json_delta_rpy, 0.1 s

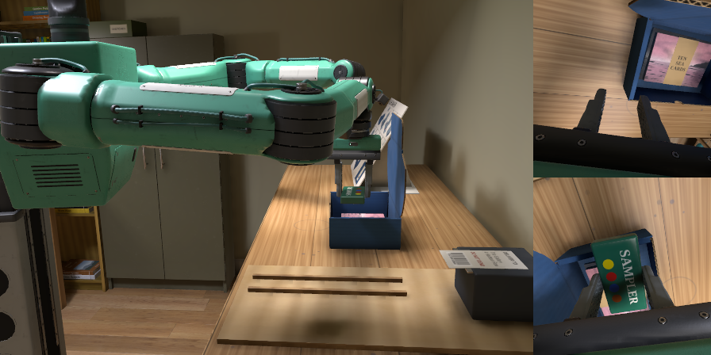R 622 3 123, 0 0 -100, -96 26 0, 49. L 662 243 161, -3 -17 -99, -18 -97 17, 40. Base. Camera 382 -1048 392, 5 98 -21, 100 -6 -3

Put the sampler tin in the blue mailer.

{"right": {"position": {"x": 1.8, "y": 14.4, "z": -0.3}, "rotation": {"roll": 0.2, "pitch": 0.1, "yaw": 1.4}, "grip": 0.36}, "left": {"position": {"x": -0.1, "y": 0.6, "z": -0.1}}}
